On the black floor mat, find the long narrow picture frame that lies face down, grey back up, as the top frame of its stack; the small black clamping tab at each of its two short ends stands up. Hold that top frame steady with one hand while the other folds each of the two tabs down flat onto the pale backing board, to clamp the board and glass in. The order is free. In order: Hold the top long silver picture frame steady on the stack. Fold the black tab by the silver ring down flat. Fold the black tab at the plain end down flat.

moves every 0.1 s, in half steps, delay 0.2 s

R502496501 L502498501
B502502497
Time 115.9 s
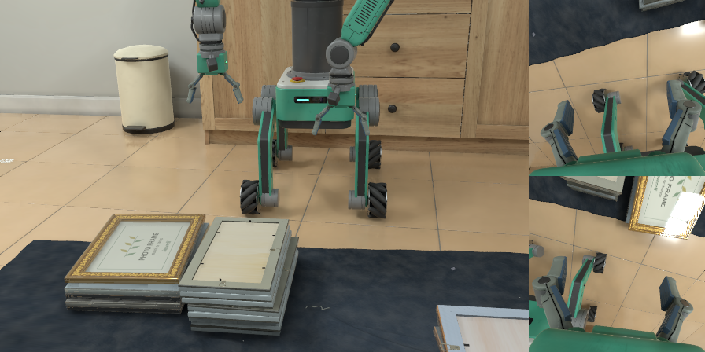C520 R460588640500600500401500513116e460449648 L543610632500600500401500513116e586483629

B506506490
R500498500 B512513480
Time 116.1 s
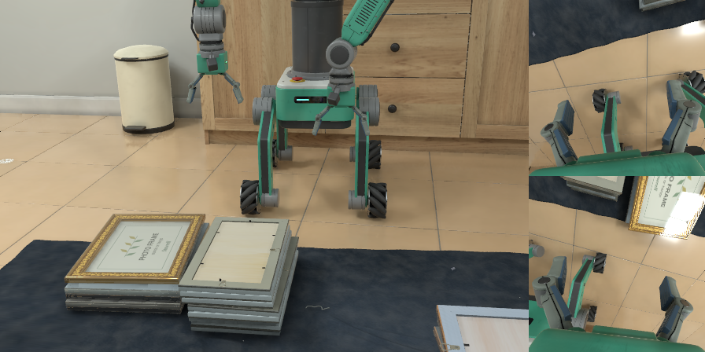C520 R460588640500600500401500513116e460449648 L543610632500600500401500513116e586483629

B518519470
B524525459
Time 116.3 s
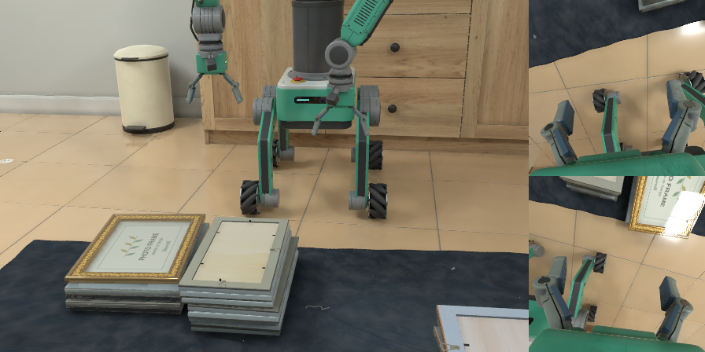C520 R459588640500600500401500516116e460449647 L542610629500600500401500516116e585483625

B530531450
B536536441
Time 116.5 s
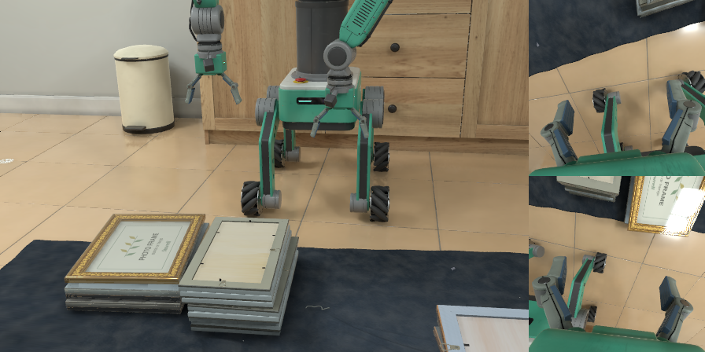C520 R458588639500600500402500521116e460449646 L541610624500600500402500521116e584483617

B541539434
B545543427
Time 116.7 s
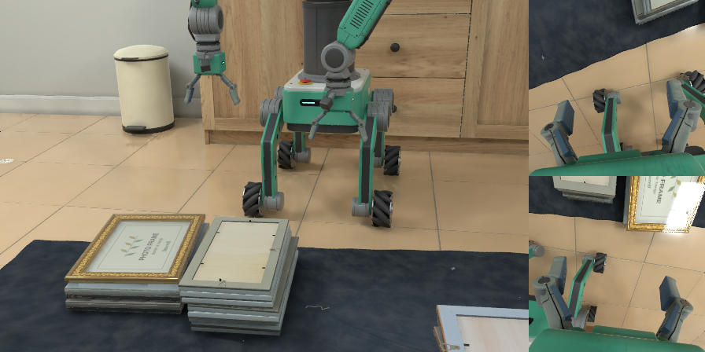C520 R457588637500600500404500529116e459449644 L538610616500600500404500529116e581483606

B548546422
L499496502 B551548418
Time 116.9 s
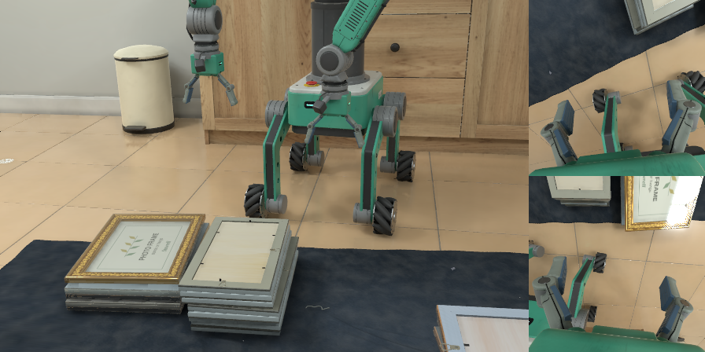C520 R456588636500600500408500539116e458449643 L534610606500600500408500539116e575483592

B553549416
B554550414
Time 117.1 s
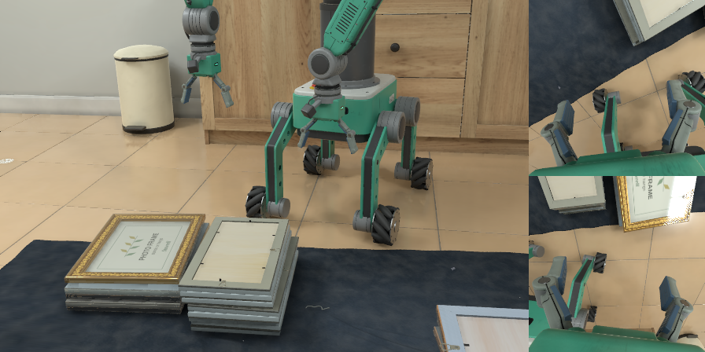C520 R454588634500600500413500549116e457449641 L528610596500600500413500549116e567483577

B554550413
B553550415
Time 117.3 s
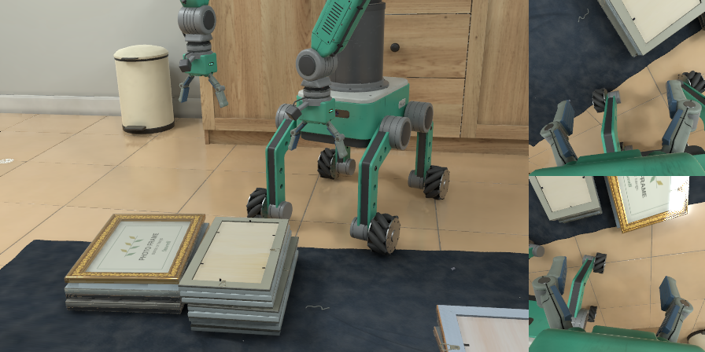C520 R451588633500600499419501559116e455449639 L520610586500600500420501559116e557484562

B551548419
B548545423
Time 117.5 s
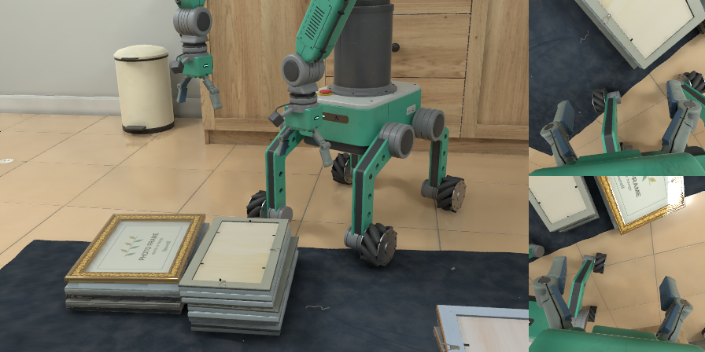C520 R449588631500600500427500569116e454449637 L511610576500600500427500569116e545484548

B544542428
B540538434
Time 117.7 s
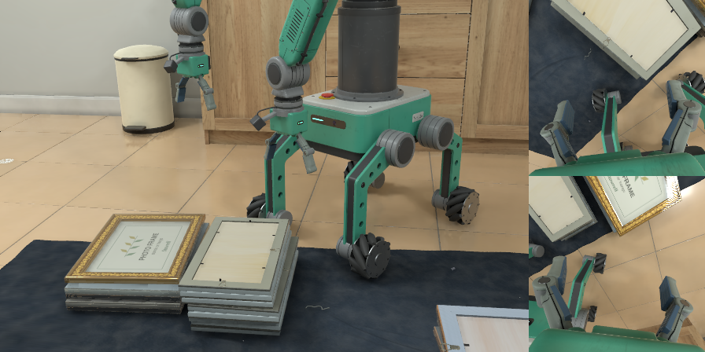C520 R446588630500600500435500576116e452449635 L502610569500600500435500576116e533484537

B535534442
B529530451
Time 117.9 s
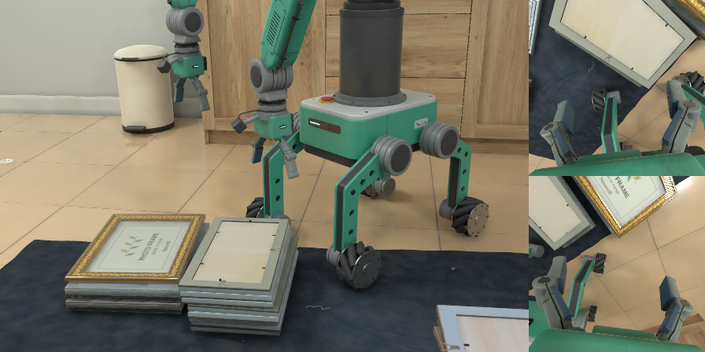C520 R444588630500600500443500582116e450449635 L494610564500600500443500582116e521484529

B524525461
B518519470
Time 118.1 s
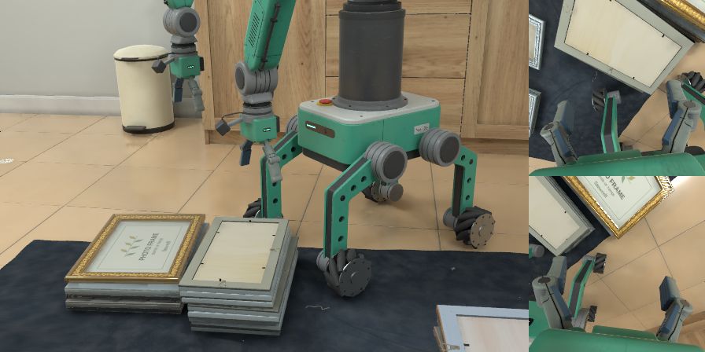C520 R442588630500600500449500586116e448449634 L487610560500600500449500586116e512484524

B512512481
B505506491
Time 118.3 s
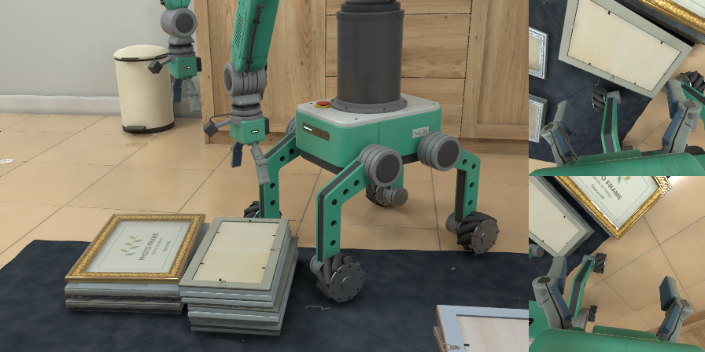C520 R440588630501600500453501588116e448449634 L482610558501600500453501588116e506483520

hold
hold
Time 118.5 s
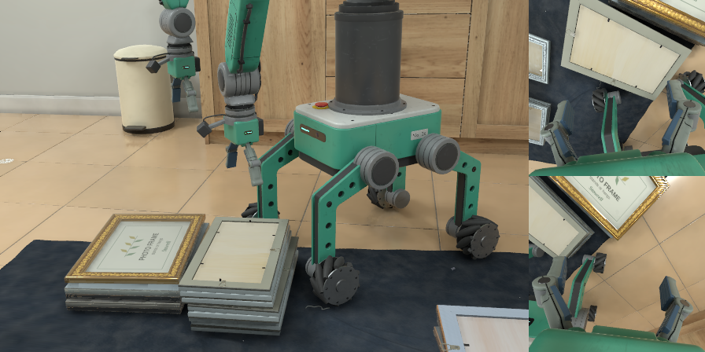C520 R441588630500600500455500589116e448449633 L481610557500600500455500589116e504483519

hold
hold
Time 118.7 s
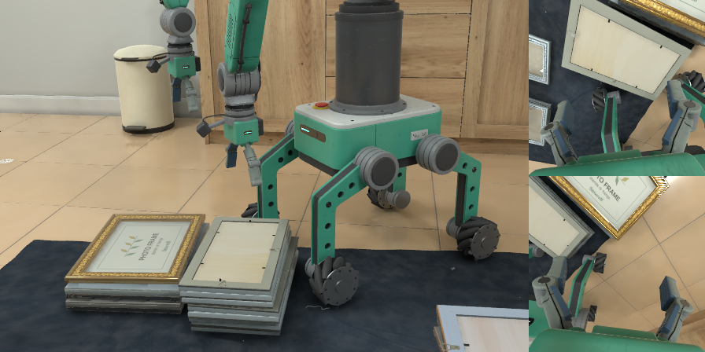C520 R441588630500600500455500589116e448449633 L481610557500600500455500589116e504483519

hold
R508516483496492501460 L497510488503492503460
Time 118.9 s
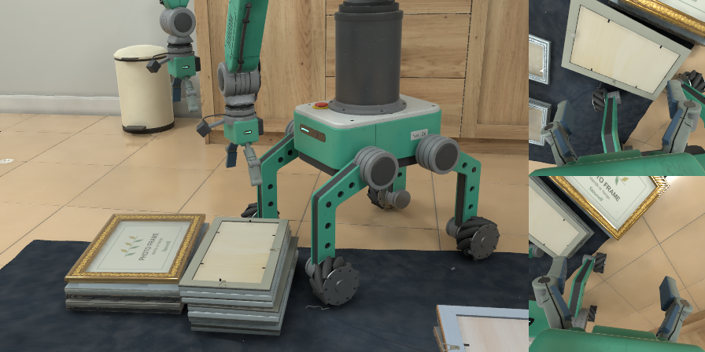C520 R441588630500600500455500589116e448449633 L481610557500600500455500589116e504483519

R515536469492484500460 L492522475503484505460
R523556453487474499460 L486534462506474509460
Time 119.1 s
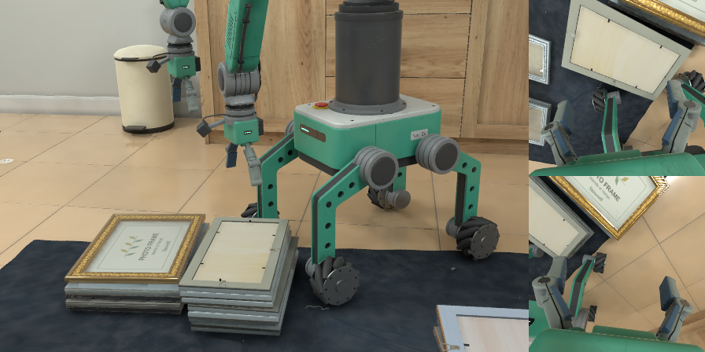C520 R441588629500600499453501588116e448449632 L481610557500600500453499588116e504484518

R525564444485470500500 L485540456507470511500
R528570439484468500500 L481542451507466513500
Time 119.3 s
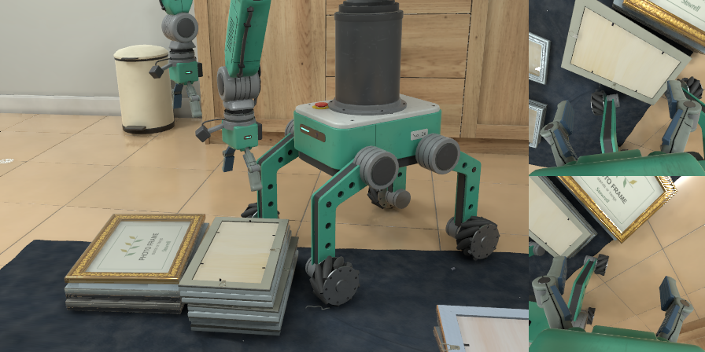C520 R443594625501600495446505584115e447455632 L479613553497600502446497584116e506486516

R530572439484466500460 L481544451507466513500
R528572441484466500460 L480544454509466512460
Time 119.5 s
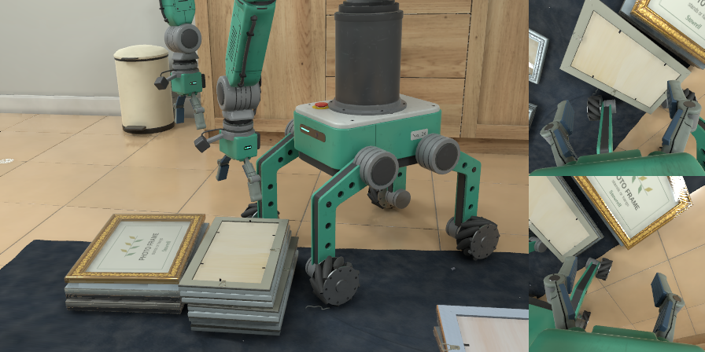C520 R446601619502599490436509577077e446462631 L477618548493600504437492577109e508490513

R528572441484466500460 L480544456509466512460
R526572442484468500460 L482546455507466513460
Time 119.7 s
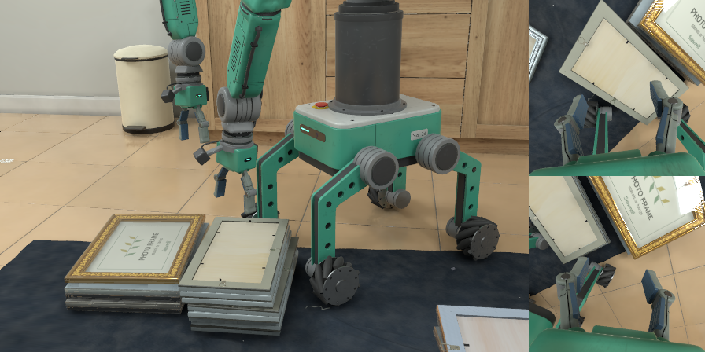C520 R449608613504599485427513568076e446471631 L475622544488599506428487568070e511495510

R527574444484468500460 L483548457507466513460
R525576444482468501460 L483550459507466513468
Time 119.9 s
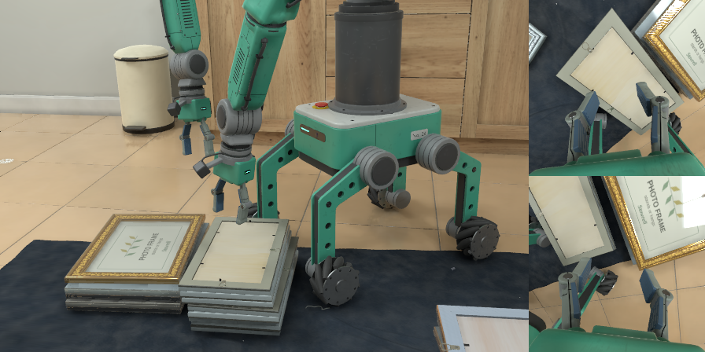C520 R451616607506598480420517558048e446479632 L473627539484598507421483559032e514500508

R525578446481466499464 L483550459507466513500
R524578448483466498500 L485554465507468513500
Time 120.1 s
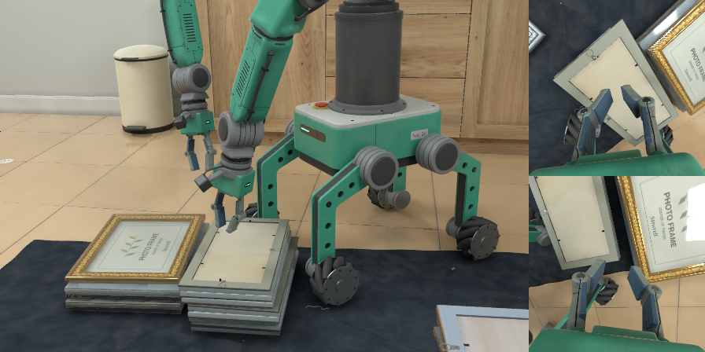C520 R454624601509596475414520547036e447489634 L471632535479597507415478548002e517505507

R523580453484466500500 L485556467507468513500
R521578460484468500500 L489556474507468513500
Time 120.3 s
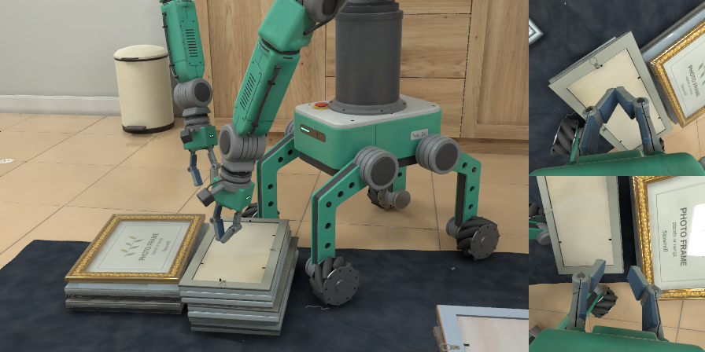C520 R456632595513595471409524535018e448500638 L470637531474596507411474537000e521511507

R517574469485472500500 L491552480507470511500
R508562482488478501500 L495546487504476509500
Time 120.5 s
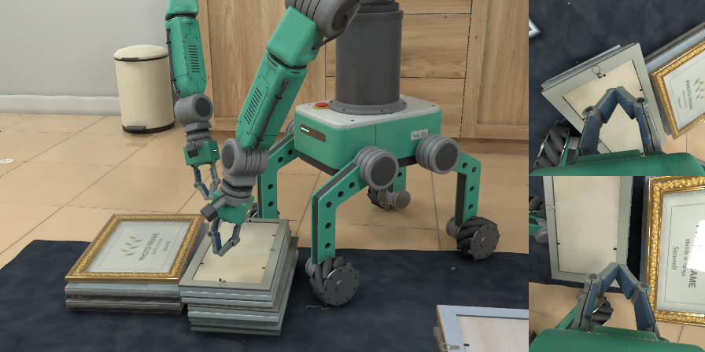C520 R459640591517593467406525523000e451512643 L468642528470595507409469526000e524518508

R504546491490484501500 L495534495504482507500
R501526498 L499520498
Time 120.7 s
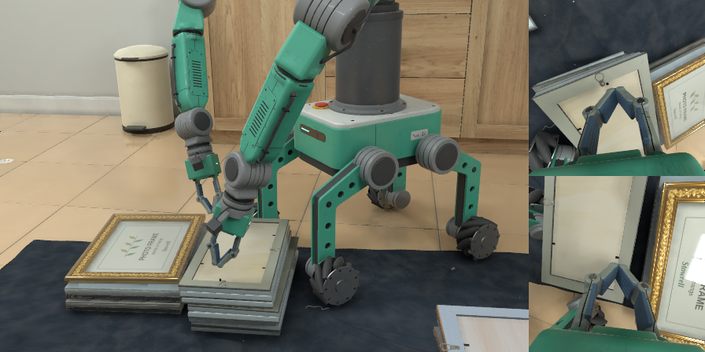C520 R460646588520592465404526513000e456523648 L468647526467594506408466517000e527523511

hold
R502500499 L500502500501500502500
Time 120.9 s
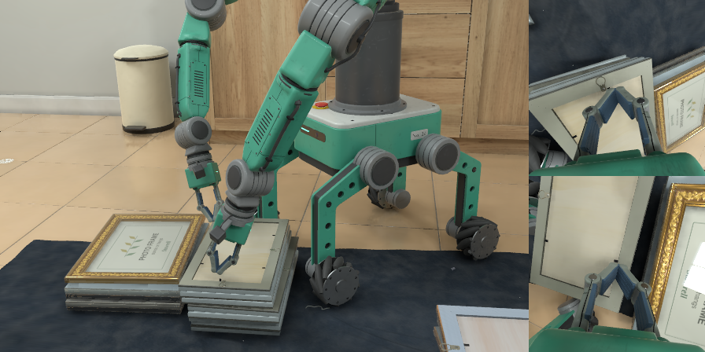C520 R460650588522591464404527509000e459528650 L468650526465594505407465513000e528526513

hold
hold
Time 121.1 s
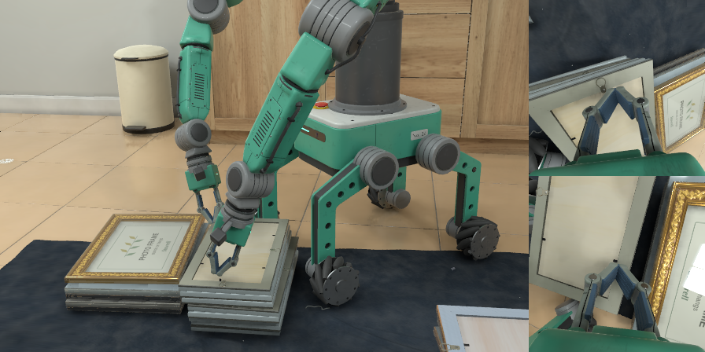C520 R460650588522591464404527509000e460528650 L467650526465593505407464513000e528526513

hold
hold
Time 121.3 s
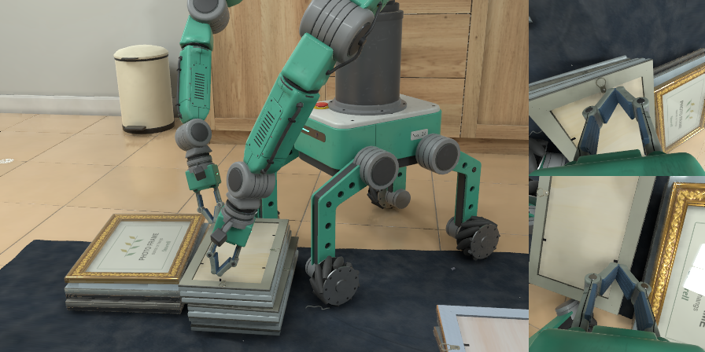C520 R460650588521591463404527510000e459528650 L467650526465593505408464513000e528526513

hold
R504498499
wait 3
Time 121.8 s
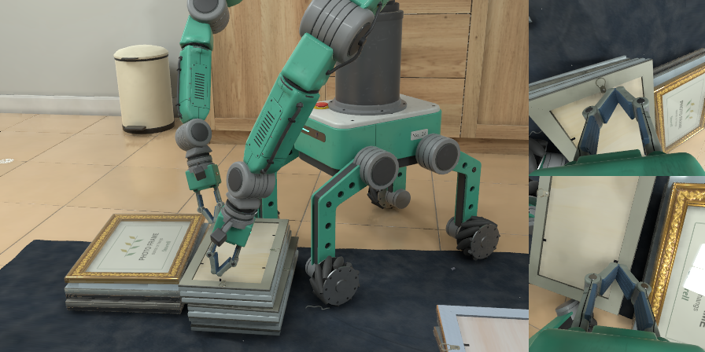C520 R460650588522591463404527510000e459528650 L467650526465593505408464513000e528526513

R501510502501498502500 L501502502
R499518504 L501504504
R501522504 L501508504
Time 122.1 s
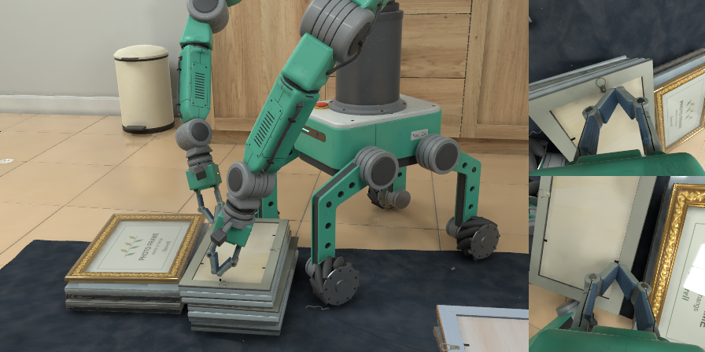C520 R460650588521591463404527509000e460529650 L467650526465593505408464513000e528526513

R501518504 L501508504
R505514503 L501508502
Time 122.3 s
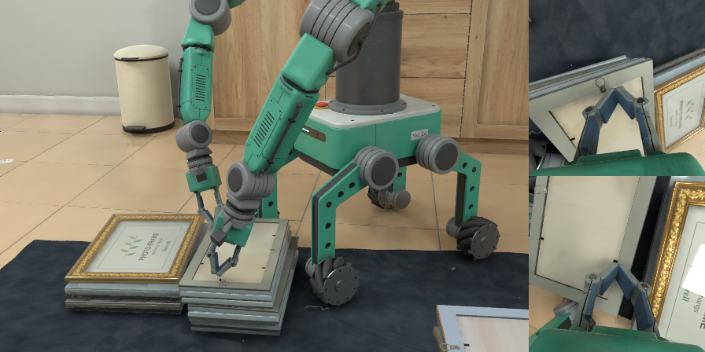C520 R459652588521591464404526509000e462531650 L467650526465593505408464513000e528527514

R503510503 L501508502
R503512503 L501510504
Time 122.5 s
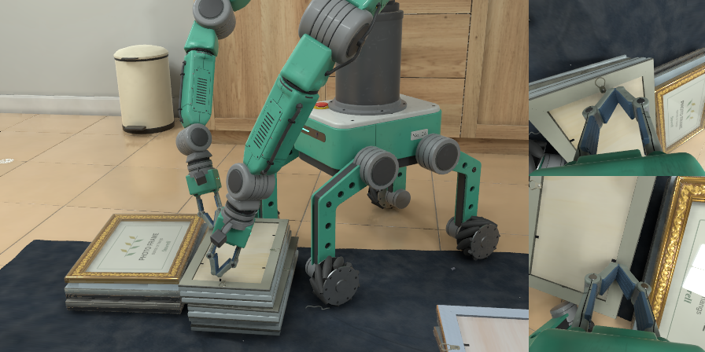C520 R459653588521591464404526509000e464532650 L467651527464593505408464513000e528527515

L502512508
L503512510
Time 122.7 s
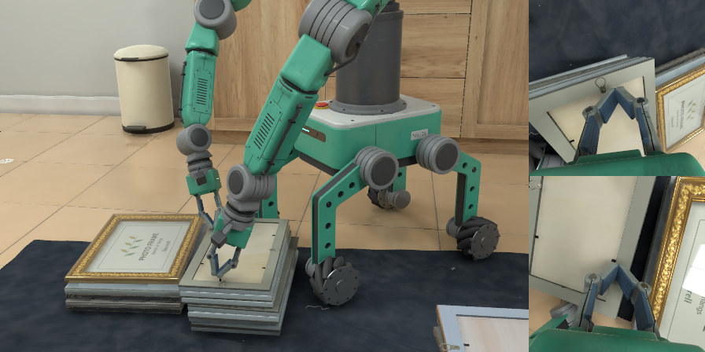C520 R459653588521591464404526509000e464532650 L467652527464593505408464513000e527528517

L500512508
L502512508
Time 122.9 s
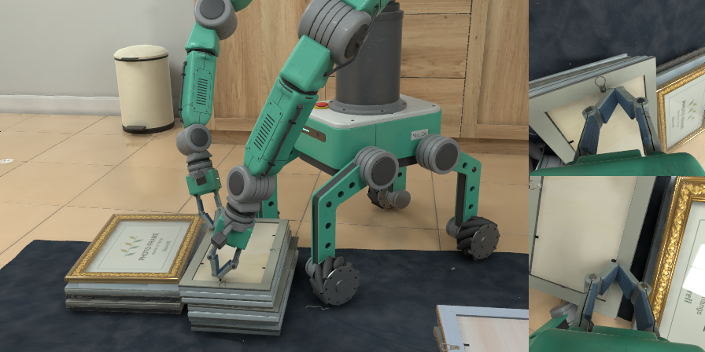C520 R459653588521591464404526509000e464533650 L468653528464593505408464513000e528529518

L502512508
L503512503
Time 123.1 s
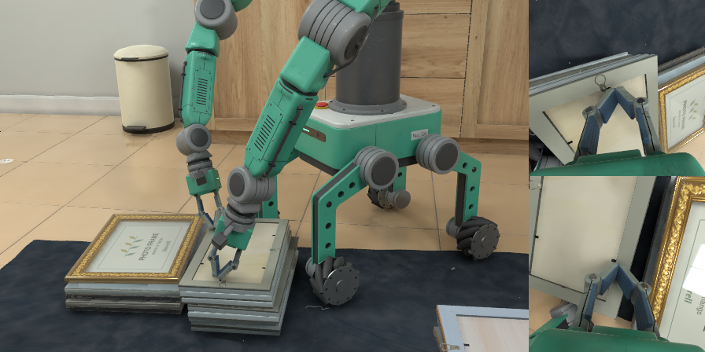C520 R459653588521591464404526509000e464533650 L468653528464593505408464513000e527530519

L502510501
L502508501500502500500
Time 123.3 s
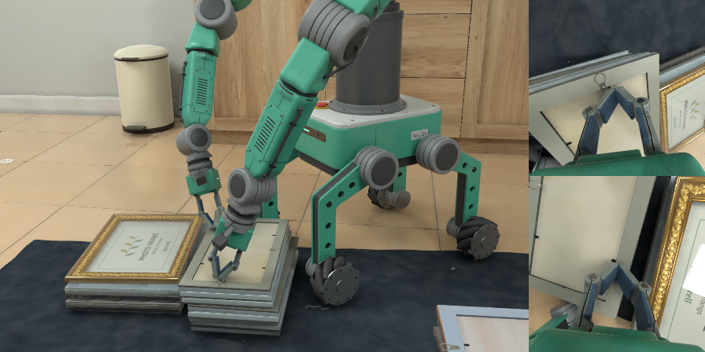C520 R459653588521591464404526509000e464533650 L468654529464593505408464513000e528530521

hold
hold
